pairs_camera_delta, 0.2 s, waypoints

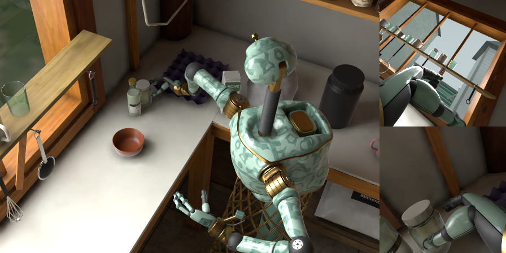R -167 -168 2192, -91 39 11, -24 -73 64, 70, tips 13 1 106, 18 82 107, 3 84 106. L 4 214 1563, -35 -78 52, 84 -1 55, 81, tips 13 10 103, 18 -89 104, 3 -89 105. Camera 1609, 3 -66 -75

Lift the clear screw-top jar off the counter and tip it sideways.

R: position x=-23 y=+11 z=+5 rotation rx=+0.0 ry=+0.2 rz=-0.2 grip=+10 thumb thumb_x=+0 thumb_y=-8 thumb_z=-2 index index_x=+0 index_y=+5 index_z=-2 middle middle_x=+0 middle_y=+3 middle_z=+0 | L: rotation rx=+0.1 ry=-0.1 rz=+0.1
